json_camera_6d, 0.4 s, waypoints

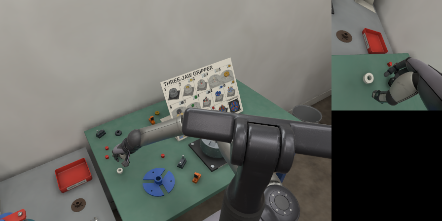R -186 221 1021, 6 77 63, -87 -27 42, 23, tips 13 14 104, 13 65 105, 6 36 63, -8 34 55. Base. Camera 1721, -5 -77 -64
{"arm": {"position": [-0.186, 0.221, 1.021], "rotation": [-0.494, 0.576, -0.651, -0.867, -0.273, 0.416], "gripper": 0.023, "thumb": [0.013, 0.014, 0.104], "index": [0.013, 0.065, 0.105], "middle": [0.006, 0.036, 0.063], "ring": [-0.008, 0.034, 0.055]}, "base": [0.000, 0.000, 0.000]}

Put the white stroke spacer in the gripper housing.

{"arm": {"position": [-0.206, 0.237, 1.024], "rotation": [-0.419, 0.598, -0.683, -0.906, -0.228, 0.356], "gripper": 0.023, "thumb": [0.013, 0.014, 0.104], "index": [0.013, 0.065, 0.105], "middle": [0.006, 0.036, 0.063], "ring": [-0.009, 0.034, 0.054]}, "base": [0.000, 0.000, -0.001]}
